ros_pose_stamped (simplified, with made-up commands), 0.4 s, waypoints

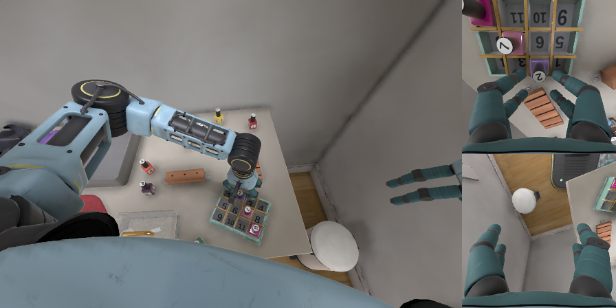R 317 -366 293, 0 0 -100, 0 100 0, 112, tips 19 -66 131, 19 66 131, -19 66 131, -19 -66 131. L 336 12 81, 0 -1 -100, 16 99 -1, 38, tips 18 27 131, 19 -27 131, -19 -26 131, -19 27 131. Base. Camera 120 -13 645, 51 14 -85, 23 -97 -2
right_pose: {position: {x: 0.3170, y: -0.3664, z: 0.2931}, orientation: {x: 0.000, y: -1.000, z: -0.001, w: 0.002}}
right_gripper: {position: 0.1117}
right_thumb: {thumb_x: 0.0186, thumb_y: -0.0659, thumb_z: 0.1311}
right_index: {index_x: 0.0186, index_y: 0.0658, index_z: 0.1312}
right_middle: {middle_x: -0.0186, middle_y: 0.0658, middle_z: 0.1312}
right_ring: {ring_x: -0.0186, ring_y: -0.0658, ring_z: 0.1312}
left_pose: {position: {x: 0.3362, y: 0.0124, z: 0.0806}, orientation: {x: 0.081, y: 0.997, z: -0.003, w: 0.000}}
left_gripper: {position: 0.0381}
left_thumb: {thumb_x: 0.0181, thumb_y: 0.0273, thumb_z: 0.1308}
left_index: {index_x: 0.0186, index_y: -0.0270, index_z: 0.1314}
left_middle: {middle_x: -0.0186, middle_y: -0.0264, middle_z: 0.1311}
left_ring: {ring_x: -0.0186, ring_y: 0.0265, ring_z: 0.1311}
base: {forward: 0.0000, left: 0.0000, turn_left: 0.000}

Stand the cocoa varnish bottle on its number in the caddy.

right_pose: {position: {x: 0.3167, y: -0.3662, z: 0.2930}, orientation: {x: 0.000, y: -1.000, z: -0.001, w: 0.003}}
right_thumb: {thumb_x: 0.0186, thumb_y: -0.0658, thumb_z: 0.1312}
right_index: {index_x: 0.0186, index_y: 0.0657, index_z: 0.1312}
right_middle: {middle_x: -0.0186, middle_y: 0.0657, middle_z: 0.1312}
right_ring: {ring_x: -0.0186, ring_y: -0.0657, ring_z: 0.1312}
left_pose: {position: {x: 0.3758, y: 0.0518, z: 0.1311}, orientation: {x: -0.055, y: 0.997, z: 0.004, w: 0.050}}
left_gripper: {position: 0.0380}
left_thumb: {thumb_x: 0.0181, thumb_y: 0.0271, thumb_z: 0.1307}
left_index: {index_x: 0.0186, index_y: -0.0269, index_z: 0.1315}
left_middle: {middle_x: -0.0186, middle_y: -0.0268, middle_z: 0.1312}
left_ring: {ring_x: -0.0186, ring_y: 0.0266, ring_z: 0.1312}
